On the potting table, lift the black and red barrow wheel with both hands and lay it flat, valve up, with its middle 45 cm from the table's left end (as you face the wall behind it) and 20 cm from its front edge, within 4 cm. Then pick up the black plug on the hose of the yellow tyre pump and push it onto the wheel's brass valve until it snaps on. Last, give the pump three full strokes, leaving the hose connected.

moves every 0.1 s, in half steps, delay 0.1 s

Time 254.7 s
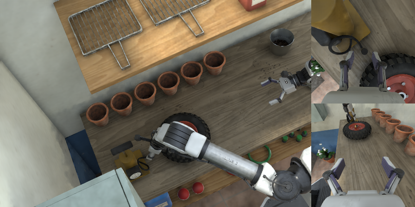C558 R577894493409538481480500598096e633796486 L437914437463592510526500596050e482797396

hold
hold
hold
hold
hold
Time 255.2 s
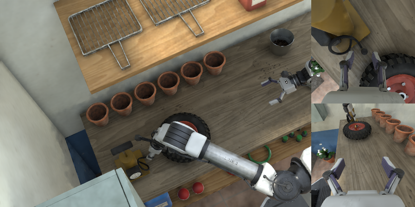C558 R577894493409538481480500598096e633797486 L437914437462592510526500596050e482797397

L506496499
L508496498
hold
hold
hold
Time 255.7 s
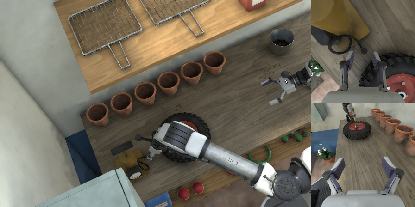C558 R577894493409538481480500598096e633797486 L438914437462592510526500596050e482796397

L502510499
L503524501
L501536502
L501542502
L498542501
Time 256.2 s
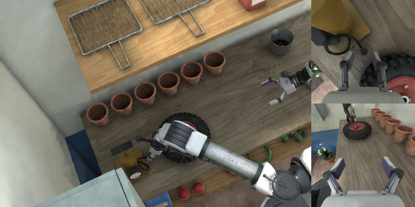C558 R577894493409538481480500598096e633797486 L437919438463592510526500596050e483801400

L498540501
L500532500
L502522499
L502510499
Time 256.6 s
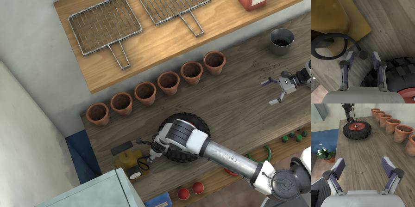C558 R576894493409538481480500598096e633796486 L437926438463592510526500596050e484808404

hold
hold
L505498497500500500460
L504498495500500500460
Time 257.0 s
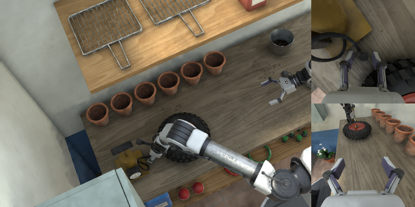C558 R577894493409538481480500598096e633796486 L436928438462592510526500596050e484808404

L505498497500500500460
L505496497501500502474
L505496497
hold
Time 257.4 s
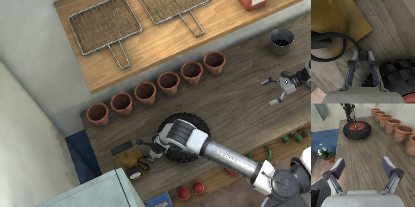C558 R577894493409538481480500598096e633797486 L436928438462592510526500596022e484808404

hold
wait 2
L505486497
L505472497
L505448497
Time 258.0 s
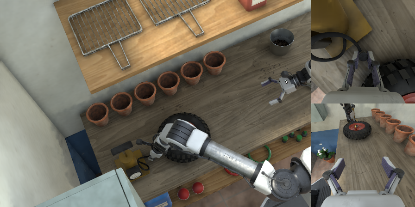C558 R576894493409538481480500598096e633797486 L436926438462592511526500596022e483807403

L505428497
L508412498
L514406501
L533414512
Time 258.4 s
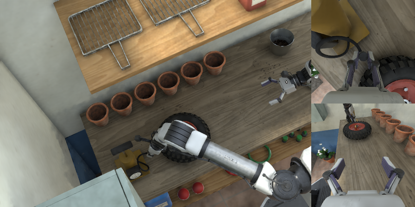C558 R577894493409538481480500598096e633797486 L437914439462592511527499596022e483795397

L553426524
L578448540
L594466549
L606484554
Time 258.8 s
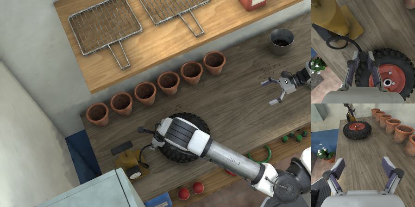C558 R577894493409538481480500598096e633797486 L447901444462592511526500596022e488784400

L605494553
L595500547
L585502541
L571500535
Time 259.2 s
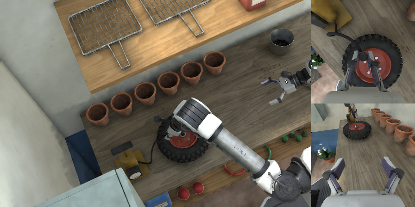C558 R577894493409538481480500598096e633796486 L464900454461592510526500596022e500780414

L561500529
L551500523
L547500520
L535498515
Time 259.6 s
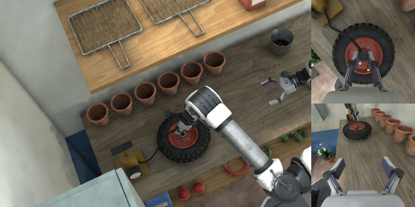C558 R576894493409538481480500598096e633796486 L475901459462592510526500597022e509780422

L526498511
L516496505
hold
hold
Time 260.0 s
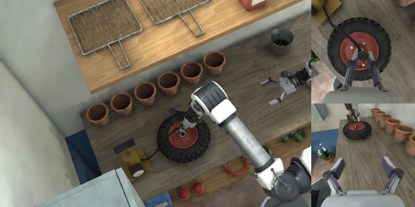C558 R577894493409538481480500598096e633796486 L479901462462592510526500596022e512779424

hold
L504498498500500500500
L504498498
hold
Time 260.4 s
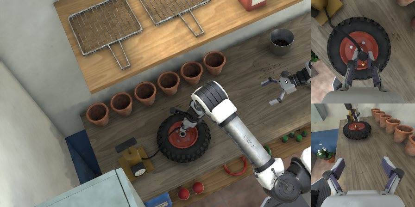C558 R576894493409538481480500598096e633796486 L479901462463592510526500596022e512779424

hold
L512498496
L520498494
L532500492
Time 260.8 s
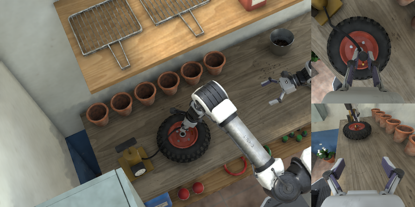C558 R576894493409538481480500598096e633796486 L480901461463592510526500596022e512779424

L538502491
L544504488
L540504490
L533504494
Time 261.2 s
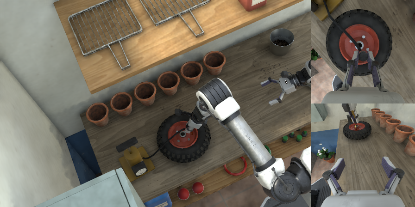C558 R576894493409538481480500598096e633796486 L486902460462592510526500597022e516778427

L520504496
hold
hold
hold
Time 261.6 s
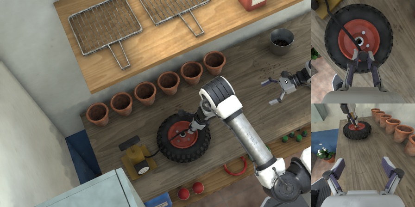C558 R576894493409538481480500598096e633796486 L488903459462592510526500597022e518779428

L508496498
hold
hold
L509498500
hold
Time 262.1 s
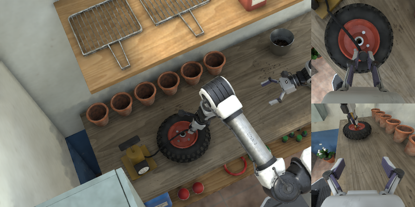C558 R576894493409538481480500598096e633796486 L488903459462592510526500597022e518779428

L509502500
L509504500
L509508500
L506508499
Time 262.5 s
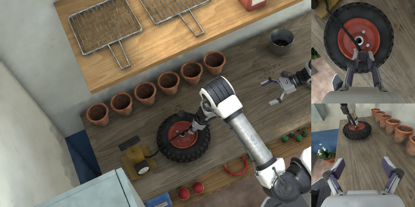C558 R576894493409538481480500598096e633796486 L488904460462592510526500597022e518780429

L508512498
L508514498
hold
L508514498
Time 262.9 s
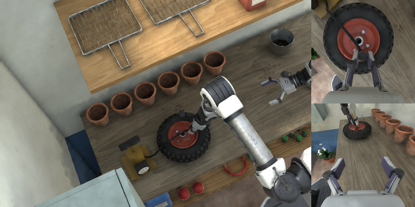C558 R577893493409538481480500598096e633797486 L488905460461592511526500597022e518780429

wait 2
L508508498
L508502498
L508496498
L508492498
